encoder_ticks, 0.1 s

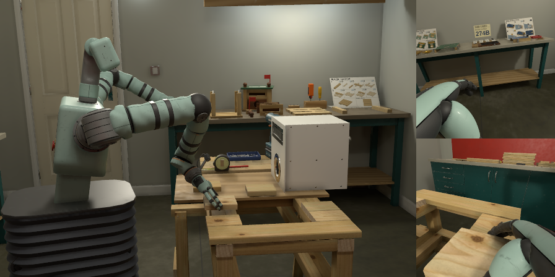R joints 112 23 -122 106 -138 111 10, 476 -142 823, 63 -15 -76, -25 -97 -2, 81, tips 11 -4 104, 18 93 101, 5 93 104. L joints -39 128 25 96 -130 132 -21, 332 581 980, -1 62 -79, 100 1 0, 81, tips 13 31 89, 17 -110 90, 3 -111 91. Torso joints 198. Base. Camera 24 -1489 1337, 29 94 -20, 95 -30 -3
3317,2304,655,3250,475,3312,2160,81,11,-4,104,18,93,101,5,93,104,1602,3508,2328,3142,566,3551,1809,81,13,31,89,17,-110,90,3,-111,91,198,0,0,2048

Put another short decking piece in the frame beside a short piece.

3301,2282,648,3210,488,3322,2152,70,12,31,104,17,72,105,5,73,105,1601,3509,2329,3141,567,3550,1810,81,13,31,89,17,-110,90,3,-111,91,198,0,0,2048
